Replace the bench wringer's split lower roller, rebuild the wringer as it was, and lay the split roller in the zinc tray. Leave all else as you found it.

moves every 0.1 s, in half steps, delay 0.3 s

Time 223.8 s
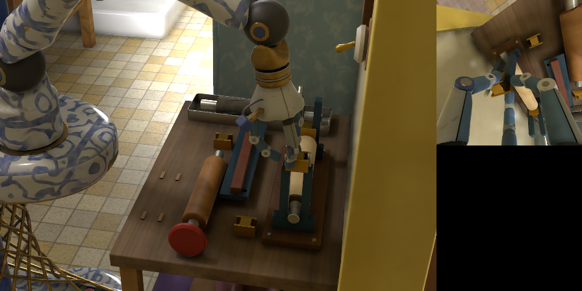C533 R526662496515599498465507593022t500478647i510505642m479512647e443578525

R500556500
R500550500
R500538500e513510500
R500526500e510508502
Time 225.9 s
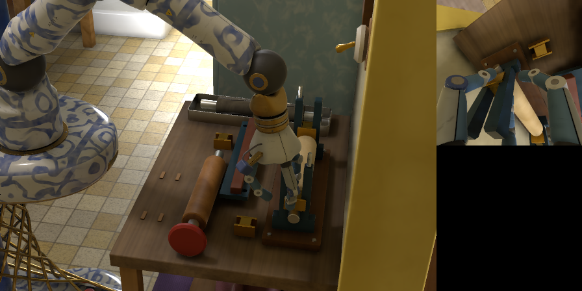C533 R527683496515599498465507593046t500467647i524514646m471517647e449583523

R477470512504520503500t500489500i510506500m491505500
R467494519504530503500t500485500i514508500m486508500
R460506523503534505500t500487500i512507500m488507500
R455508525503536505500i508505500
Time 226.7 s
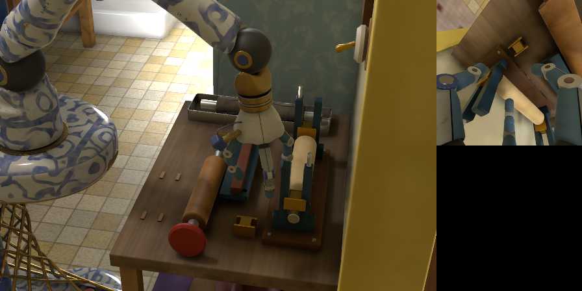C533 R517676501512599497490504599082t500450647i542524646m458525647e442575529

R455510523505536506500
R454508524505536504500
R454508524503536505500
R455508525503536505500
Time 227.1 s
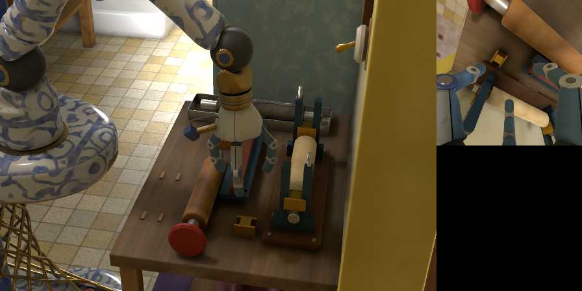C533 R507678506507600497518502598085t500449647i544525646m456525647e438572534

R456510524505538506500
R459510521505538506500
R466508517505536506500
R474512515503528505500
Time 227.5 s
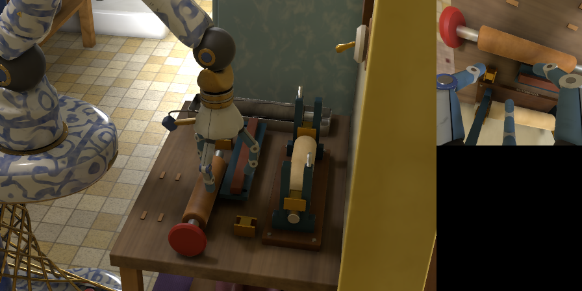C533 R497680512503600498544501590085t500449647i544525646m456525647e434568538

R478526514501514502500
R484528508
R490514503
hold
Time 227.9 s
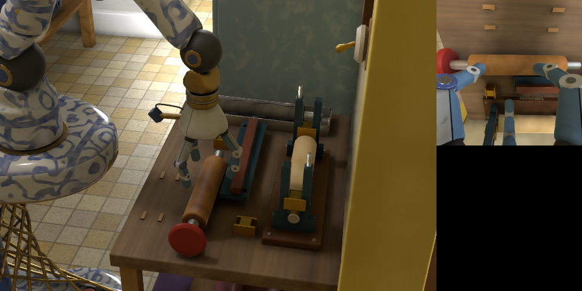C533 R490682516499600500565500576085t500449647i544525646m456525647e432567540

hold
hold
R500510500
R500522500
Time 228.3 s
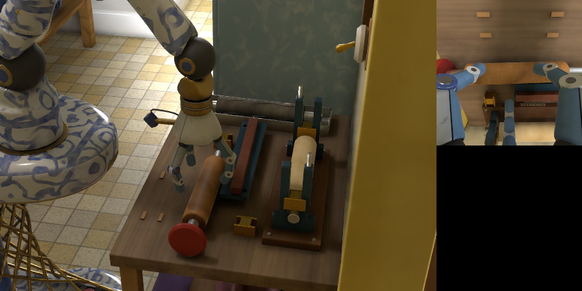C533 R487686517500600500567500575085t500449647i544525646m456525647e433567540

R500536500
R500544500
R500546500
R500540500
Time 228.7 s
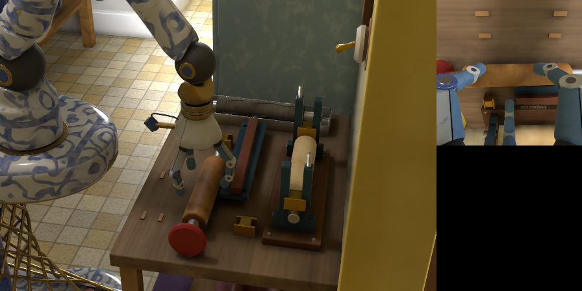C533 R488689517499600500566500575085t500449647i544525646m456525647e434568539

R500532500
R500522500
R500512500
hold
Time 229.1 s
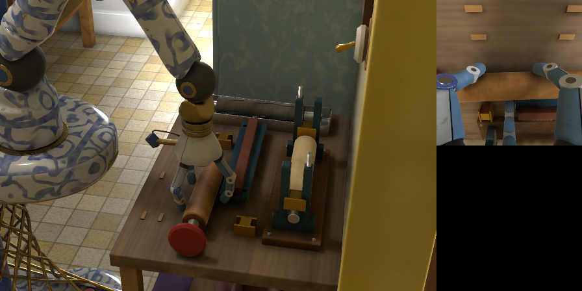C533 R487698517499600501566500575085t500449647i544525646m456525647e440571537

hold
Rt500503500i498498500m502499500
Rt500509500i493495500m507496500
Rt500512500i490494500m510494500
Rt500512500i490494500m510494500
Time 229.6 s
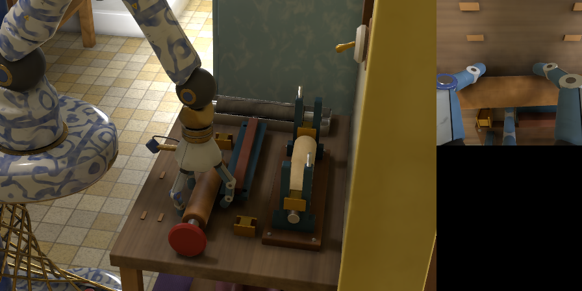C533 R487701517499600500566500575085t500449647i544525646m456525647e442573536

Rt500512500i490494500m510494500
Rt500499500i489494500m511494500
Ri489495500m500500499
Rt500504499i498500499m505497498
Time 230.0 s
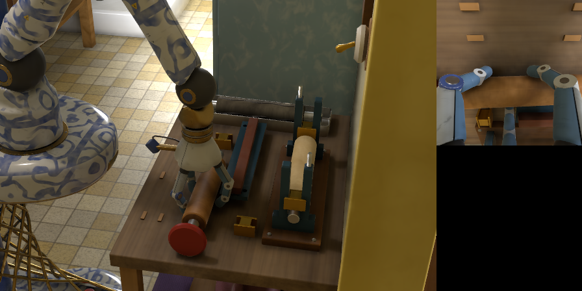C533 R487701517499600500566500575062t500462647i534519647m466520647e442573536

Rt500511498i493498497m510494496
R500498500501500502500t500515497i488495495m516491495
Rt500512497i487495495m516491495
Rm517490494
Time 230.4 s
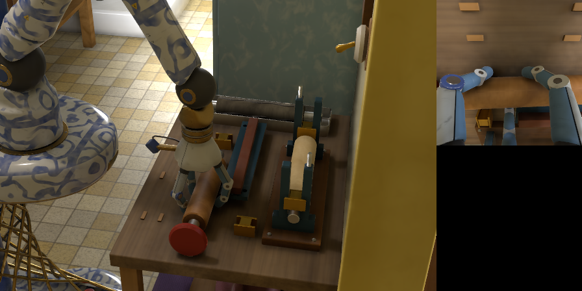C533 R487701517499600500566500575056t500464647i530515647m467519647e442573536

Ri492500498m516490495
Rt500506498i493501499
Ri492502499
hold
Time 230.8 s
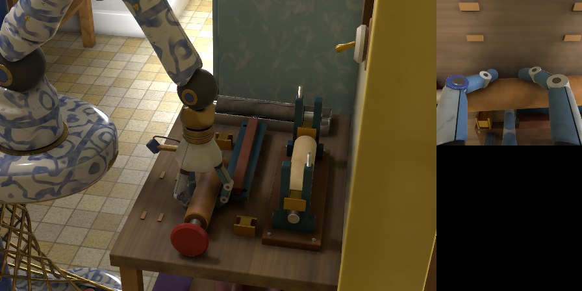C533 R487701517498600501566500575047t500471646i525511644m467520647e442573536

hold
Ri491503498m516489495
hold
R500494500
hold
Ri491504498m516488494
R500496500
R500490500
